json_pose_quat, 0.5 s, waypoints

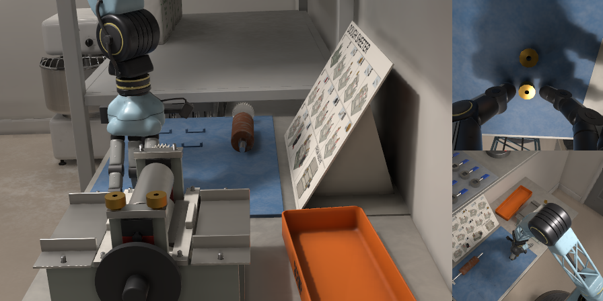R 591 8 32, 1 1 -100, 8 -100 -1, 34, tips 0 -29 176, 30 123 158, 0 28 178, -30 122 159. Camera 892 -1083 503, -12 93 -35, 99 12 -4
{"arm": {"position": [0.591, 0.008, 0.032], "rotation": [0.004, -0.999, -0.042, -0.004], "gripper": 0.034, "thumb": [0.000, -0.029, 0.176], "index": [0.030, 0.123, 0.158], "middle": [0.000, 0.028, 0.178], "ring": [-0.030, 0.122, 0.159]}}

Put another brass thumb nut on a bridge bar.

{"arm": {"position": [0.591, 0.008, 0.031], "rotation": [0.005, -0.999, -0.042, -0.004], "gripper": 0.006, "thumb": [0.000, -0.021, 0.176], "index": [0.030, 0.125, 0.157], "middle": [0.000, 0.018, 0.178], "ring": [-0.030, 0.124, 0.157]}}
